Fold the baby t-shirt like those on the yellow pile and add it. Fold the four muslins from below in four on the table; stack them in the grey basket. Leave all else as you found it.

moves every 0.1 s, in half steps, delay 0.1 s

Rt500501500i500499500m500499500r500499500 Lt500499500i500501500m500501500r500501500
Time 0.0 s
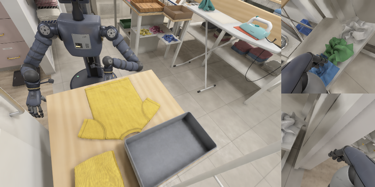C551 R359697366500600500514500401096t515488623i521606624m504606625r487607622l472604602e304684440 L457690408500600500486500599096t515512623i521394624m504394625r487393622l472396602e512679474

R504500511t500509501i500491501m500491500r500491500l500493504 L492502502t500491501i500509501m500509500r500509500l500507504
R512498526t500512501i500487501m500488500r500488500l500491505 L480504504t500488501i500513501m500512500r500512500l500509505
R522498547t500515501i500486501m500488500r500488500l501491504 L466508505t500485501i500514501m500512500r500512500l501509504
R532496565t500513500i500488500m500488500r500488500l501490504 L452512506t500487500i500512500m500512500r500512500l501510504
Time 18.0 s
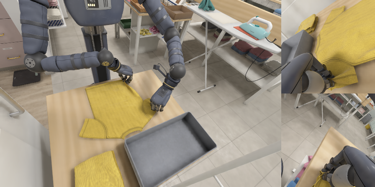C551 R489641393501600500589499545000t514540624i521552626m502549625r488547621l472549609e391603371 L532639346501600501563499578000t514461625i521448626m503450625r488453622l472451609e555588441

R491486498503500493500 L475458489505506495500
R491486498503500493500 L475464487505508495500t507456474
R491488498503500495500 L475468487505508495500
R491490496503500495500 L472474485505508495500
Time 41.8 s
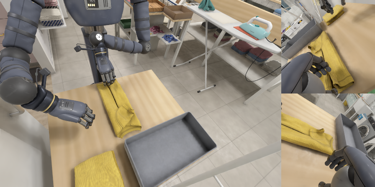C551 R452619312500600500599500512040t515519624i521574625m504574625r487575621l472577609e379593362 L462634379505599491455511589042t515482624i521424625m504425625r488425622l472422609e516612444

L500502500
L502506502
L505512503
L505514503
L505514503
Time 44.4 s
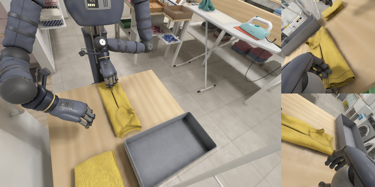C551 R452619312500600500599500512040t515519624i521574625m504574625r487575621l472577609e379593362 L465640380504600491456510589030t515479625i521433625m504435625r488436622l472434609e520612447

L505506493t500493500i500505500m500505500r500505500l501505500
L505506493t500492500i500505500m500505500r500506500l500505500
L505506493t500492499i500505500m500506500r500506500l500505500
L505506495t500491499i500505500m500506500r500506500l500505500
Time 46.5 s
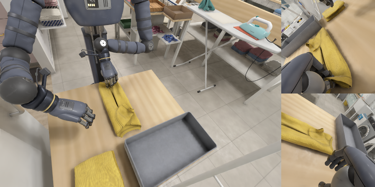C551 R452619312500600500599500512040t515519624i521574625m504574625r487575621l472577609e379593362 L467640378505599491456510589000t515463625i521448626m503451626r487453621l472451609e521612446

L511450483504504501500
L512440477505506503500e507484464
R500500500 L515442472505506503500e510482459
L516448470507506503500e508482462
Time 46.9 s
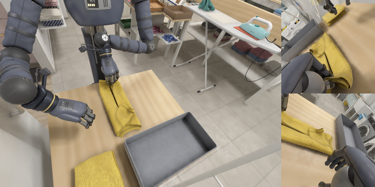C551 R452619312500600500599500512040t515519624i521574625m504574625r487575621l472577609e379593362 L469629374503600494459507591000t515463625i521448626m502450626r487453621l472451609e522610442

L517456466507506503500
L521462463507506503500
L522466459507504503500
L525468454506504501500
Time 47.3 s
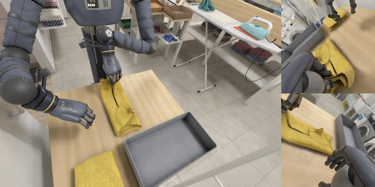C551 R452619312500600500599500512040t515519624i521574625m504574625r487575621l472577609e379593362 L473620366500600499463501593000t515463625i521448626m502450626r487453621l472451609e524606434

L526472450506506501500
L529476445505506503500
L531480443505504503500
L531484445505504503500e515470466
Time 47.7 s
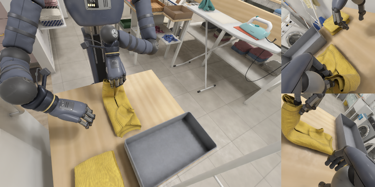C551 R452619312500600500599500512040t515519624i521574625m504574625r487575621l472577609e379593362 L479615355499600504466496594000t515461625i521448626m503452626r487453621l472451609e525602427

L525490454504504501500e524466468
L518494468e526468476
L507498486
hold
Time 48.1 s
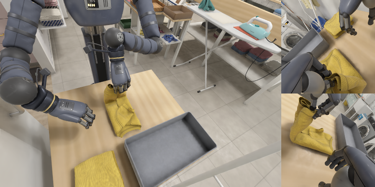C551 R452619312500600500599500512040t515519624i521574625m504574625r487575621l472577609e379593362 L483613347498600506468493595000t515461625i521448626m503452626r487453621l472451609e529595420

hold
hold
hold
L508500488502500502500
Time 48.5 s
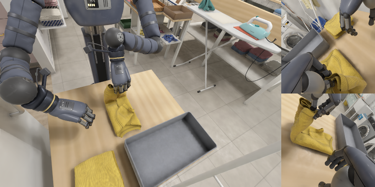C551 R452619312500600500599500512040t515519624i521574625m504574625r487575621l472577609e379593362 L483613347498600506468494595000t515461625i521448626m503452626r487453621l472451609e529594420

L513502475504498501500
L521506461504496501500
L525510454504496501500
L527512452505498503500
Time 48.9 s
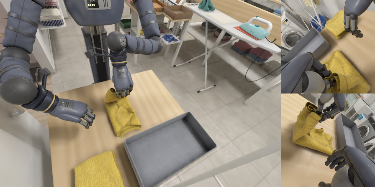C551 R452619312500600500599500512040t515519624i521574625m504574625r487575621l472577609e379593362 L487614341497600509467491594000t515461625i521448626m503452626r487453621l472451609e529593418

L525516452505498503500
L524520456504496501500
L522520459504496501500
L520522459505496503500
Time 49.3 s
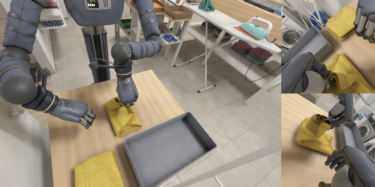C551 R452619312500600500599500512040t515519624i521574625m504574625r487575621l472577609e379593362 L492617331495599513465486593000t515461625i521448626m503452625r487453621l472451609e527590414

L519526461505496503500
L517530466505496503500
L516536468507494503500
L514542469507494503500e486484480
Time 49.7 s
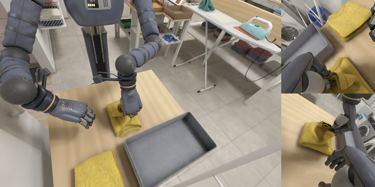C551 R452619312500600500599500512040t515519624i521574625m504574625r487575621l472577609e379593362 L496624323492598517463481591000t515461625i521448626m503452625r487453621l472451609e524587410

L514546471506496501500e490478480
L512538479504496501500e494482483
L508526488502496502500e498486488
L503514495
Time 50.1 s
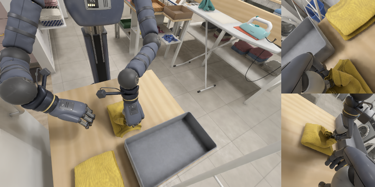C551 R452619312500600500599500512040t515519624i521574625m504574625r487575621l472577609e379593362 L499632318490597522460476588000t515461625i521448626m503452625r487453621l472451609e522583406

hold
hold
hold
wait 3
L500500498495500497500t506458476i497526487m502511493
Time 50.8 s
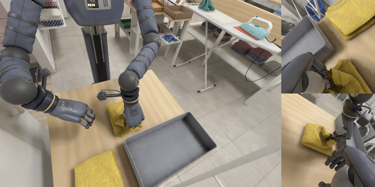C551 R452619312500600500599500512040t515519624i521574625m504574625r487575621l472577609e379593362 L499633317490597522460476588000t515461625i521448626m503452625r487453621l472451609e522582405

L502500498489500496500t503473487i498514494m501502497r499493501l498493501
L502500498487500495500t501499497i500492500m500486500r499483502l498483501
L502500498487500495500t499518500i500481499m500481500r500475501l500477500
L501500496486500493500t499523500i501481498m501477500
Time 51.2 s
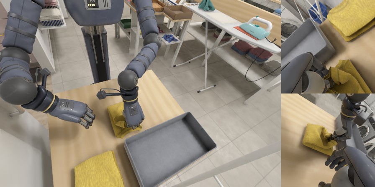C551 R452619312500600500599500512040t515519624i521574625m504574625r487575621l472577609e379593362 L499633317493598516459483590000t516459624i520445627m503448625r487445622l470443610e523584407

L501500496486500493500t499520501i500485499r501490499
L500500498487500495500t500507500i500494500m500493500l501495499
L500502498487500495500i500499500m500499500r500499499
L502502498487500495500t500499500i500501500
